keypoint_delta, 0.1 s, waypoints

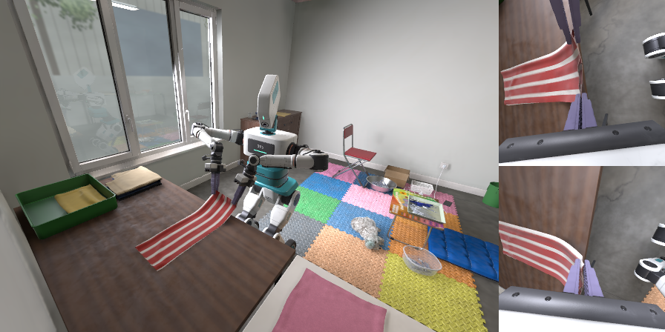R -178 639 1031, -1 91 -40, 58 34 74, 10. L -56 638 937, -39 91 -11, 57 34 74, 3. Base. Camera 1478, 1 41 91, 100 -3 0

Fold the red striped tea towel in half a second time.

R496476494519515527515505522 L496476493522506531515511522 B500500500
